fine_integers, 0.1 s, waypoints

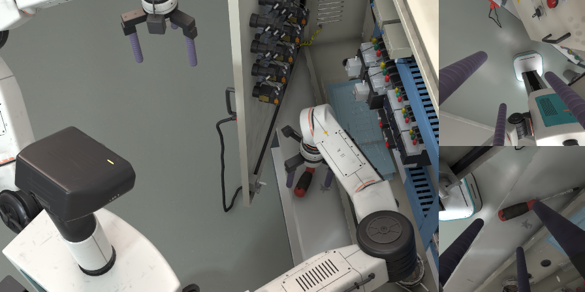R 637 -88 87, -2 6 -100, 78 62 2, 100. L 480 184 565, 0 0 -100, 0 -100 0, 116. Camera -112 -502 1557, 39 38 -84, 62 -78 -7
63748,-8785,8689,-13421,-27897,-684,10000,48039,18403,56491,31414,13,-9,11600

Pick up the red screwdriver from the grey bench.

64082,-8266,8042,-12847,-28243,-726,10000,48012,18339,56490,31411,14,3,11600
